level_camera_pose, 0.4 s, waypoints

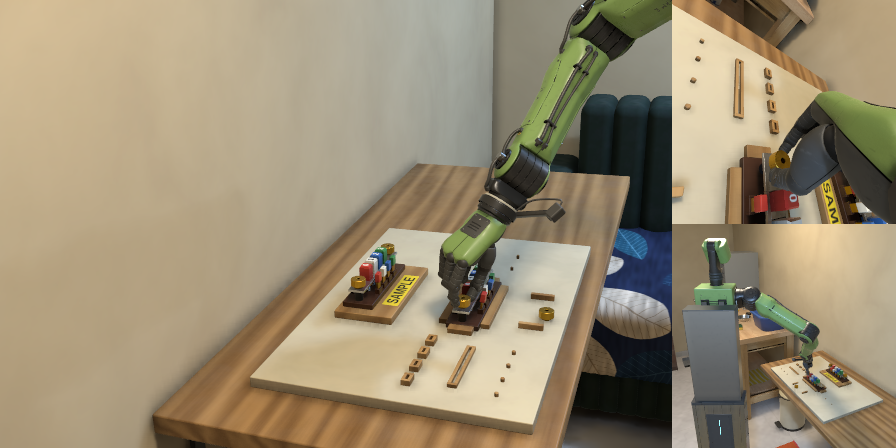R 177 601 1279, -14 98 11, -78 -4 -62, 9, tips 15 30 124, 15 64 125, 6 44 70, -10 40 62. Base. Camera 1491, -2 34 94, 100 5 0
R544650570486598511422496438009t500500500i500500500m500500500r500500500 B500500500

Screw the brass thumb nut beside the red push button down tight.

R544650570498600501401498489000t501512496i502486496m500500496r500501496
